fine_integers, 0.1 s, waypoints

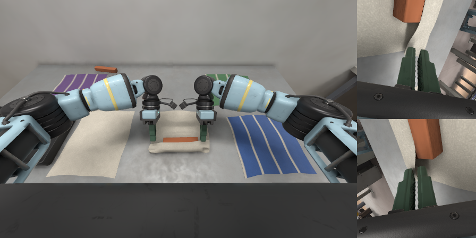R 412 -101 847, -65 0 -76, 76 0 -65, 6. L 412 104 849, -65 1 -76, -76 0 65, 6. Base. Head 0 55. Camera 181 0 1312, 57 0 -82, 0 -100 0
41190,-10123,84707,-18167,-18140,6677,594,41173,10353,84866,18083,-18176,-6760,571,0,0,0,-12,9599

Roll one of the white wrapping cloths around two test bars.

42552,-10113,84587,-18179,-18144,6669,797,42534,10285,84718,18259,-18325,-6542,785,-26,-33,-5,134,9512
